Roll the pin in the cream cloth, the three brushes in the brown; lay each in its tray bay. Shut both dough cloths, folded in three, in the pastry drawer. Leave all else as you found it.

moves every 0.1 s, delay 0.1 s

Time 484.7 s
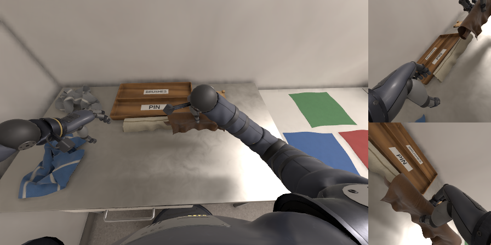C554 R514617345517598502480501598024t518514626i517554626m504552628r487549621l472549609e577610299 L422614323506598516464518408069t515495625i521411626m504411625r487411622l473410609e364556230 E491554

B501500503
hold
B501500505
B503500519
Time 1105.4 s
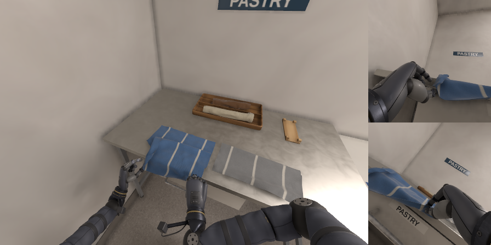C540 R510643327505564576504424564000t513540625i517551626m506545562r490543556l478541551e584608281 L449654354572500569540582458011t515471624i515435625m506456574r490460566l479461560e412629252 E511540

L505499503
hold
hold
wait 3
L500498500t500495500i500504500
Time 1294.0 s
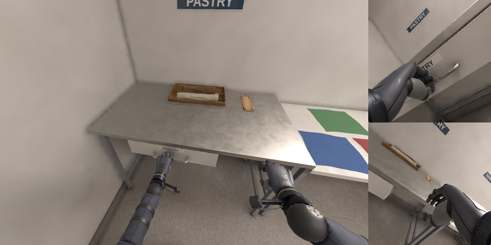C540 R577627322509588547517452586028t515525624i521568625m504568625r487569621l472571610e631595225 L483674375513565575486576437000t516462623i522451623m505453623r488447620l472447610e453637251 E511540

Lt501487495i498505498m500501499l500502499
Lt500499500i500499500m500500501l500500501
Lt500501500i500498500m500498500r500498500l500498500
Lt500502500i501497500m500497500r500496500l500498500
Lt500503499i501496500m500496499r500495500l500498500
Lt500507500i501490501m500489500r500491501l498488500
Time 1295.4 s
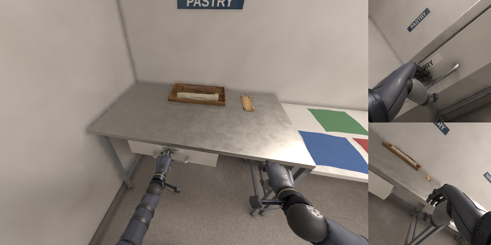C540 R577627322509588547517453586028t515525624i521568625m504568625r487569621l472571610e631595225 L483674375515565575487576437044t515483625i521424625m504426625r488423621l472421610e453637251 E511540

Lm500493501
Li500498500
Lm500493501
hold
L500498502500500499500
L500498501500501498500i501498501
L500497500500501498500
L499496499
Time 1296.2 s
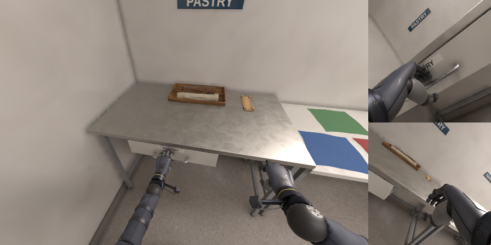C540 R577627322509588547517453586028t515525624i521568625m504568625r487569621l472571610e631595225 L483674375516564575488577437046t515483625i521422626m504422625r488423621l472421610e452638251 E511540

L499495497m500495501
L499495495i500501500m500497501
L499494493i500502499m500501500
L498492491m500505499
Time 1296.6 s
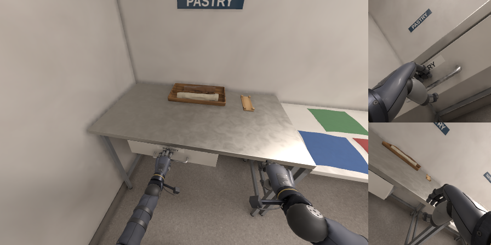C540 R577627322509588547517453586028t515525624i521568625m504568625r487569621l472571610e631595225 L482672373517564575488577437049t515483625i521422626m504418626r488423621l472421610e451638249 E511540

L497491488
L497489486
L497486484
L496484482m500501500
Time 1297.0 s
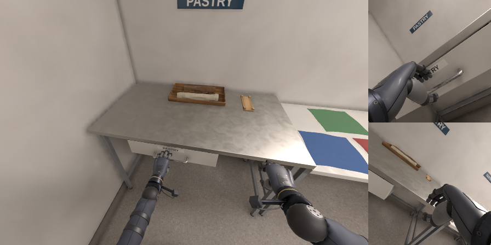C540 R577627322509588547517453586028t515525624i521568625m504568625r487569621l472571610e631595225 L481667368517564575488577437045t515483625i521423625m504422625r488423621l472421610e450638243 E511540

L496482479
L495481478
L495480477
L495480476
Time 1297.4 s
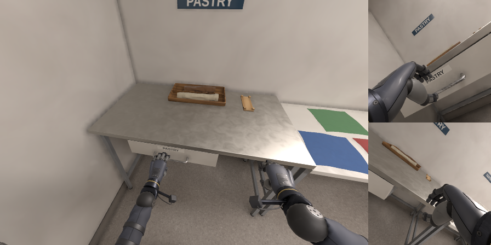C540 R577627322509588547517453586028t515525624i521568625m504568625r487569621l472571610e631595225 L479659358517564575488577437045t515483625i521423625m504423625r488423621l472421610e449637232 E511540

L496481478
L496482480
L496485483
L497488486
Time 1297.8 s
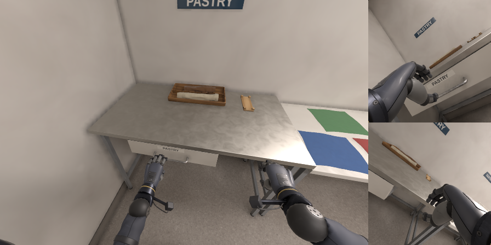C540 R577627322509588547517453586028t515525624i521568625m504568625r487569621l472571610e631595225 L477651349517564575488577437045t515483625i521423625m504423625r488423621l472421610e447634222 E511540

L498492491
L499497496
hold
hold
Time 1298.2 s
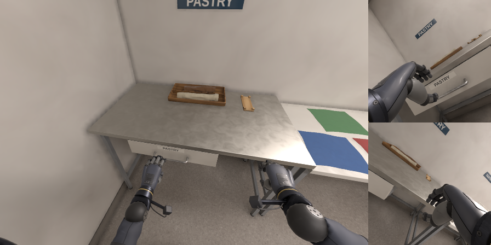C540 R577627322509588547517453586028t515525624i521568625m504568625r487569621l472571610e631595225 L477648345517564575488577437045t515483625i521423625m504423625r488423621l472421610e446633217 E511540

hold
hold
hold
hold
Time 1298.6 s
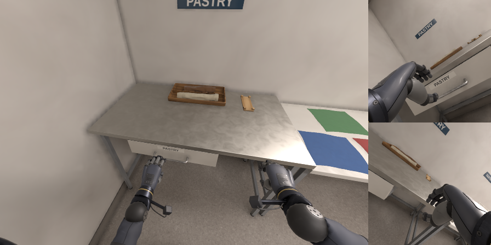C540 R577627322509588547517453586028t515525624i521568625m504568625r487569621l472571610e631595225 L477649345517564575488577437045t515483625i521423625m504423625r488423621l472421610e446633217 E511540

hold
hold
hold
hold
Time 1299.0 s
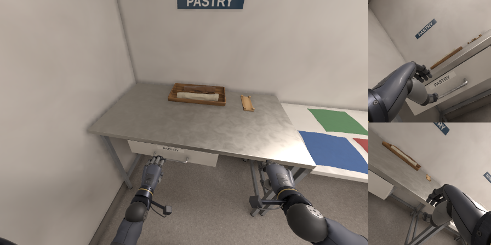C540 R577627322509588547517453586028t515525624i521568625m504568625r487569621l472571610e631595225 L477649345517564575488577437045t515483625i521423625m504423625r488423621l472421610e446633217 E511540

done
